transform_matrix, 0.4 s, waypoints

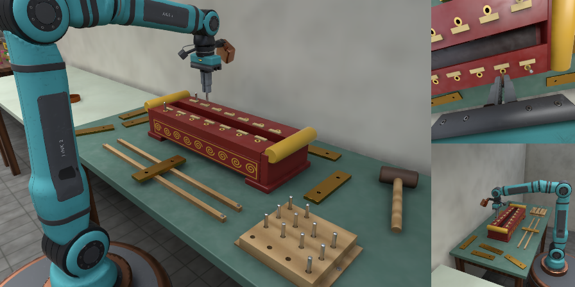R 630 113 933, 0 0 -100, -6 100 0, 7. Camera -94 -809 1280, 57 70 -43, 76 -65 -3
matrix: -0.998 -0.061 0.001 0.630 -0.061 0.998 0.000 0.113 -0.001 0.000 -1.000 0.933; gripper: 0.007

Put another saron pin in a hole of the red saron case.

matrix: -0.998 -0.059 0.004 0.629 -0.059 0.998 -0.003 0.112 -0.004 -0.003 -1.000 0.914; gripper: 0.000
